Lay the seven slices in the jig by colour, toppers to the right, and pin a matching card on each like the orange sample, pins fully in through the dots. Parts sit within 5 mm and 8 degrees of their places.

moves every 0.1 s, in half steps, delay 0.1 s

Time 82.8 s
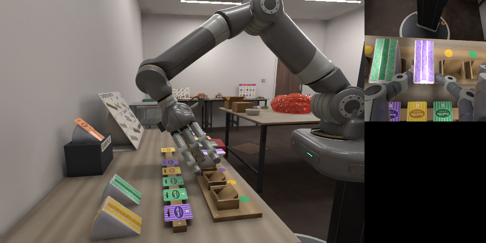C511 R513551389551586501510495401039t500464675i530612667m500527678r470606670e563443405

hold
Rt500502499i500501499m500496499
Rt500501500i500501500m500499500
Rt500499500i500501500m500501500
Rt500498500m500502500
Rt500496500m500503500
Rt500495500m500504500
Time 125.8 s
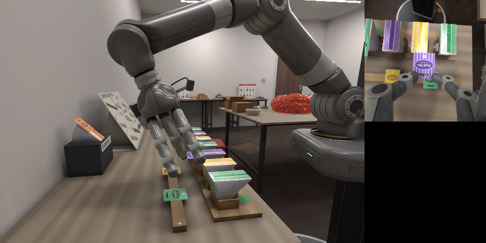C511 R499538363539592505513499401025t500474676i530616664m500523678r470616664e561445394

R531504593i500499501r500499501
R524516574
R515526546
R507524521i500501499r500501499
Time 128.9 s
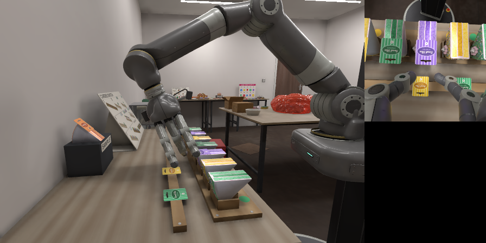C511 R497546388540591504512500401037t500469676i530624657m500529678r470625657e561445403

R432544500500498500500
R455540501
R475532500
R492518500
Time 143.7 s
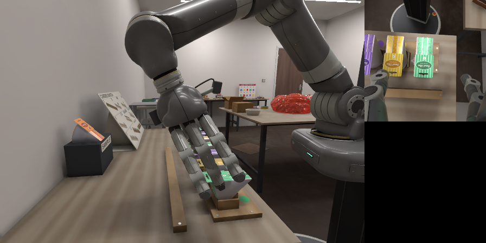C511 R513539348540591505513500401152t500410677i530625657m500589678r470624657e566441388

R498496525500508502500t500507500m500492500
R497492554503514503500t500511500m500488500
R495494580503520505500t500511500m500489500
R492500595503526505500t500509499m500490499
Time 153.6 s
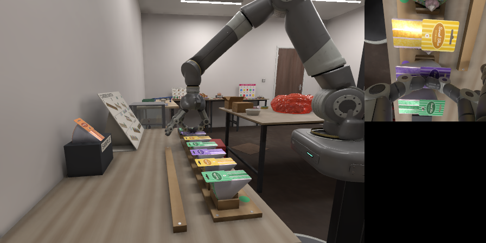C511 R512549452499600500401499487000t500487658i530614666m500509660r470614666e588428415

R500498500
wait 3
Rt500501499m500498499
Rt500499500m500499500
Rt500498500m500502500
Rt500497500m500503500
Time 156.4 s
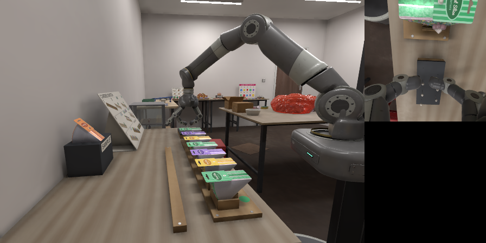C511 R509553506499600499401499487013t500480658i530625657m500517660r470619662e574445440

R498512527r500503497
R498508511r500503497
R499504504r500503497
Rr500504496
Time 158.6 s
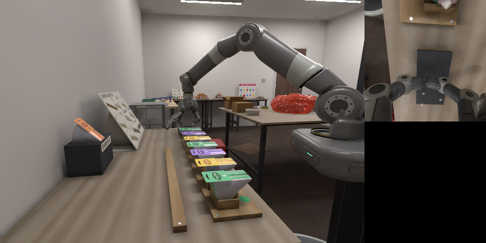C511 R509559512498600500401498487000t500487658i530625657m500509661r470624657e571451445

R500464500i500498502m500497498r500498502
R501442487i500494505r500495505
R504430464t500501499i500493506m500496498r500493506
R504434439i500492506
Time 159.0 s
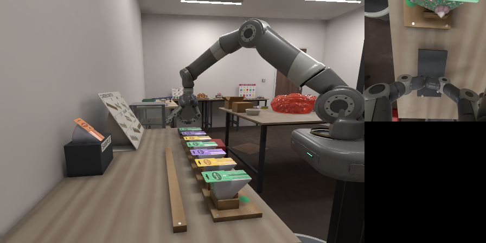C511 R509550510498600500401498487000t500487658i530621660m500508660r470622660e573448443

R505450419
R506468406i500496503r500497502
R508480399r500496503
R508486397
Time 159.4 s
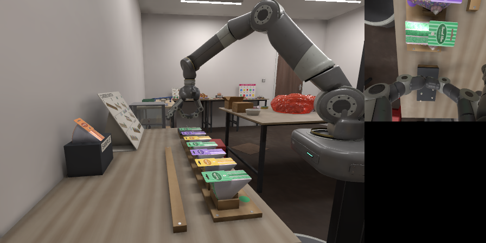C511 R510540491498600500401498487000t500487658i530615665m500508660r470616664e580437431

R508492397
R506494398
R506494398
R508494397
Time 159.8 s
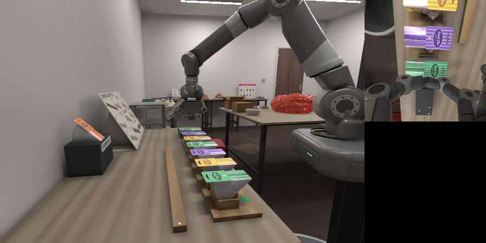C511 R511538471498600501401498487000t500487658i530614665m500508660r470613666e587429420

R508496399
R508500399
R507504402
R506508414
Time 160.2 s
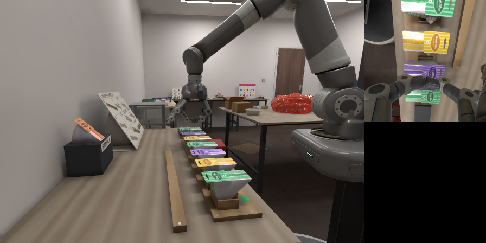C511 R513538446498600500401498487000t500487658i530614665m500508660r470613666e595424411

R504512431
R503512454
R503512477
R501508494
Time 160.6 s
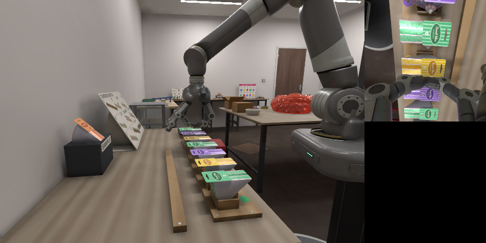C511 R514540433498600500401498487000t500487658i530614665m500508660r470613666e598423407

R500506500
hold
hold
hold
R500506500
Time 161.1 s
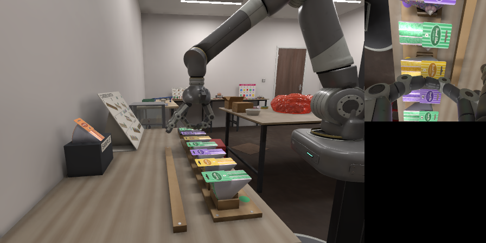C511 R514541432498600500401498487000t500487658i530614665m500508660r470613666e597423407

R498512500
R498514500
R500512498
R501510498
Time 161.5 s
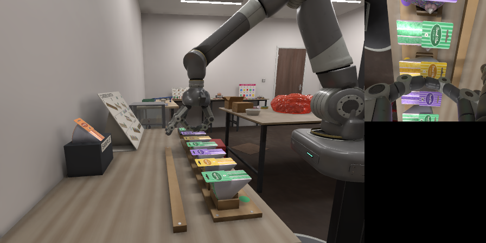C511 R514543432499600500401499487000t500487658i530614665m500508660r470613666e596423407

R501510498
R500508498
hold
R500502500
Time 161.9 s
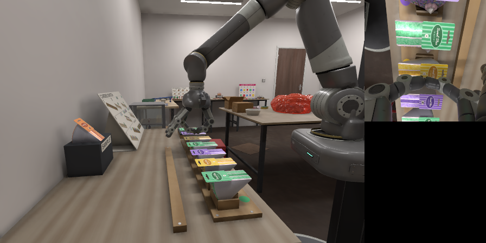C511 R514545432498600500401499487000t500487658i530614665m500508660r470613666e595424407

hold
hold
hold
R500506500
R500512502
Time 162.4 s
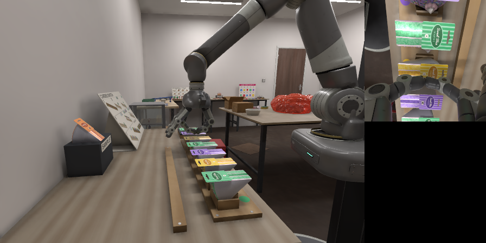C511 R514546432498600500401498487000t500487658i530614665m500508660r470613666e595424407

R502510501
hold
R500502500
R500502500
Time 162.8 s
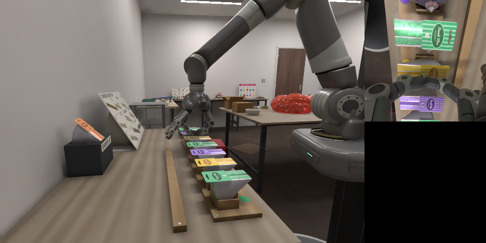C511 R514547432498600500401498487000t500487658i530614665m500508660r470613666e594424407

hold
hold
R500504500
R500508500
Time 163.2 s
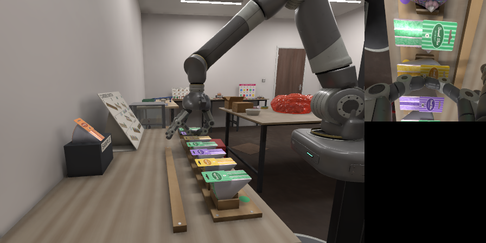C511 R514547432498600500401498487000t500487658i530614665m500508660r470613666e594424407

R500510500
R500510500
R500508500
hold
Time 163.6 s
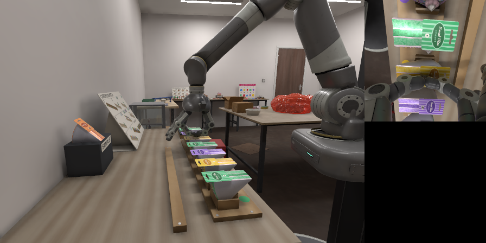C511 R514549432498600500401498487000t500487658i530614665m500508660r470613666e593424407

R500500500
R500498500
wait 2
R500498500i500499501m500498499
Rt500501500i500499500m500499500
Rt500499500i500500499m500501500
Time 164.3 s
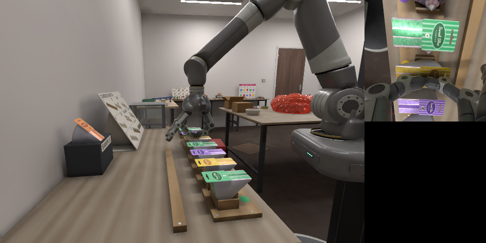C511 R514549432498600500401498487000t500487658i530614665m500508660r470613666e593424407

Rt500497500i500501499m500502500
Rt500494500i500504498m500507500r500503498
Ri500506496m500508500r500507495
Ri500507494r500508493
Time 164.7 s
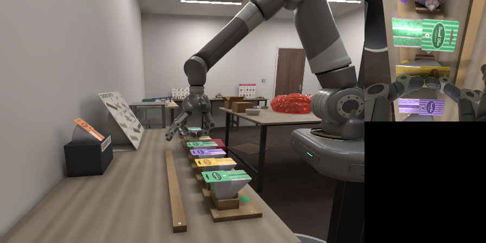C511 R514549432498600500401498487003t500484658i530615664m500511660r470614666e593424407

Ri500507495r500507494
Ri500505496r500504496
Ri500503497
R501498504r500505496
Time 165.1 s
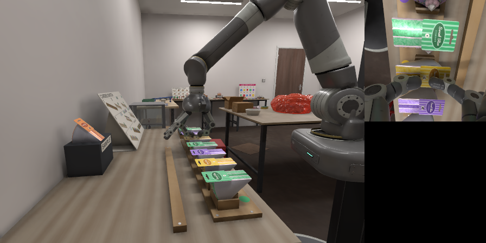C511 R514549432498600500401498487012t500481658i530623658m500517660r470620661e593424407

R498486517i500501499r500503497
R494472534r500505496
R488476561r500502498
R482486585
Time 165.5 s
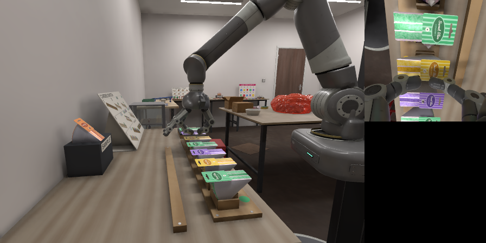C511 R514546436498600500401498487013t500481658i530624657m500517660r470623658e594424408

R479496600
R482500601
R482502601
R482504601
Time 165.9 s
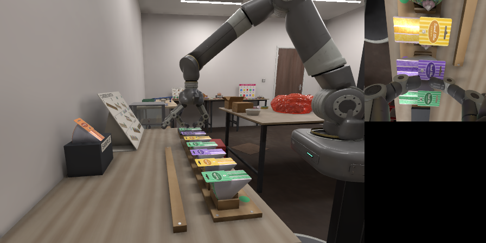C511 R510544456499600500401499487013t500481658i530624657m500517660r470624657e587428416

R482506601
R480504602
R480506602
R482508601
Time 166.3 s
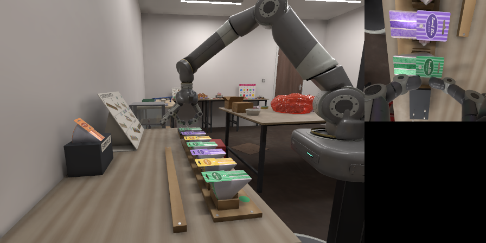C511 R505545479499600499401499487013t500481658i530624657m500517660r470624657e579436426

R482512601
R481514599
R481522591
R485530580
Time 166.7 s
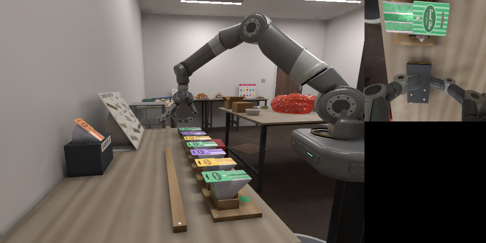C511 R501547502499600499401499487013t500481658i530624657m500517660r470624657e571447439

R491532554
R495530530
R497518511
R499510502
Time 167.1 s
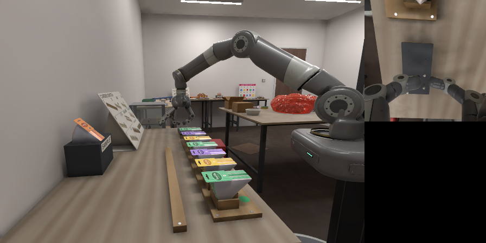C511 R499554514499600499401499487013t500481658i530624657m500517660r470624657e567458448

hold
hold
hold
hold
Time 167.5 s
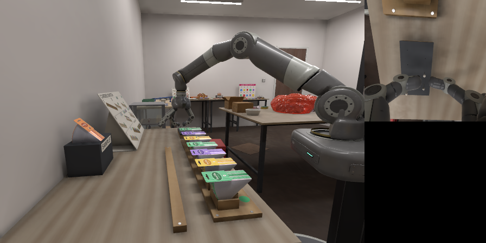C511 R498556515498600500401498487013t500481658i530624657m500517660r470624657e567458448

R500506500
R500514500
R500518500
R500514500
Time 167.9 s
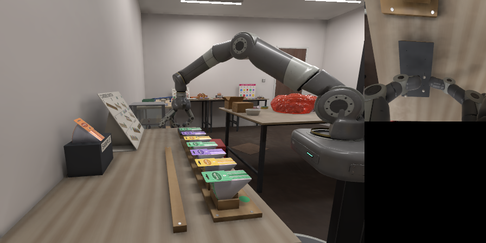C511 R498557515498600500401498487013t500481658i530624657m500517660r470624657e567458448

R500508500
hold
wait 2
Rt500505500m500494500
hold
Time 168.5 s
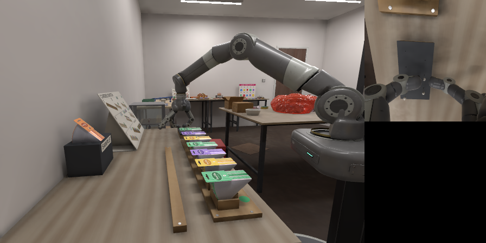C511 R498559515498600500401498487013t500481658i530624657m500517660r470624657e566459449

Rt500505500m500494500
Rt500504500m500494500
Rt500504500
Rt500504499
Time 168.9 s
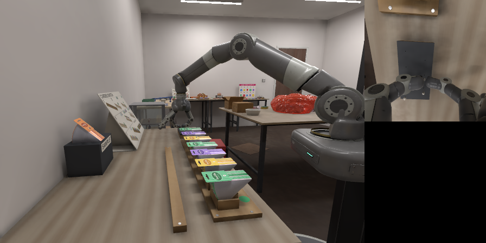C511 R498559515498600500401498487001t500486658i530624657m500510661r470624657e566459449

R500486500t500500499m500498498
R500464500i500496504m500496497r500496504
R503440487t500501499i500495505m500495498r500493506
R506428466t500502499i500493506m500496499
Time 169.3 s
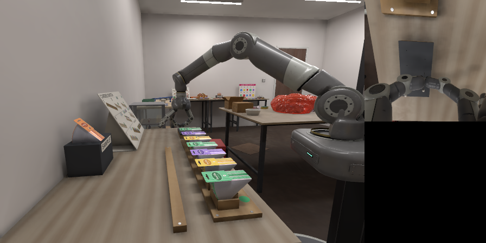C511 R498555515498600500401498487000t500487658i530624657m500508660r470624658e567458448

R510434440i500495504m500497499r500497502
R515452418i500498502r500497502
R517470403i500497502r500496503
R516480399
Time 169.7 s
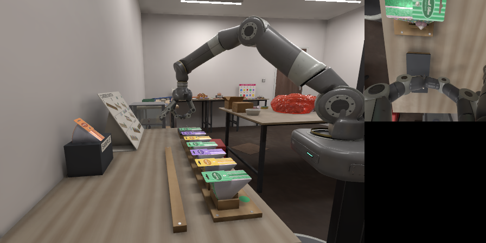C511 R501542503498600500401498487000t500486658i530618663m500507661r470617663e573446439

R516488399
R518492399i500498501r500498501
R518494399
R518494399
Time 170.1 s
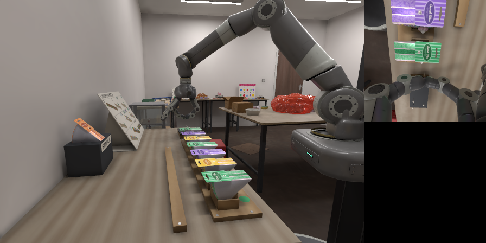C511 R505539480498600500401498487000t500486658i530614665m500507661r470613666e581434426

R518496399
R518496399
R518496399
R518496397
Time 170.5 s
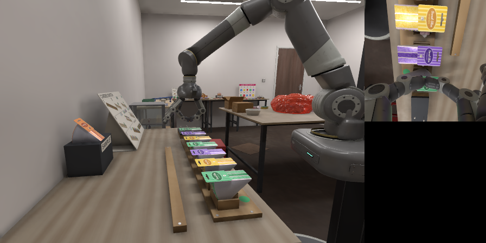C511 R509538457498600501401498487000t500486658i530613666m500507661r470612666e590427415

R518496399
R518498399
R518502399
R517504401
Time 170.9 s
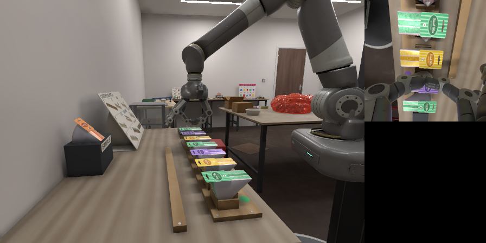C511 R513537434498600500401498487000t500486658i530613666m500507661r470612666e598423407

R515506412
R512512431
R507514455
R504514476
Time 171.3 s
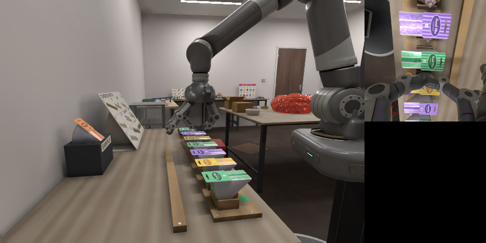C511 R516538417498600501401498487000t500486658i530613666m500507661r470613666e603421403

R502510491
hold
hold
hold
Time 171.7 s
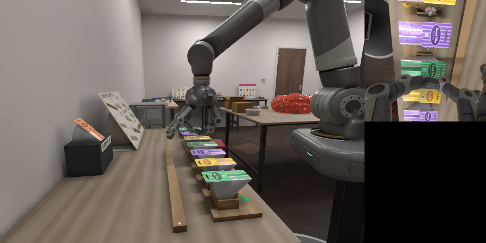C511 R517541412498600500401498487000t500486658i530613666m500507661r470613666e602421402

R500508500
R500514498
R500514498
R500512498
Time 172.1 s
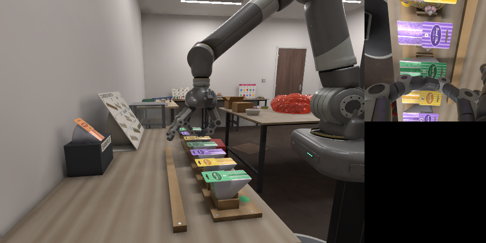C511 R517543412499600500401499487000t500486658i530613666m500507661r470613666e601421402

R500512500
R498510500
R498508500
hold
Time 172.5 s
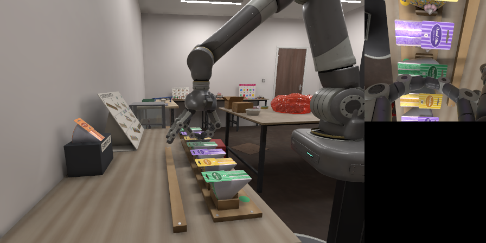C511 R516545411498600500401498487000t500486658i530613666m500507661r470613666e600422402

hold
hold
R500506502
R501512504
R499510502
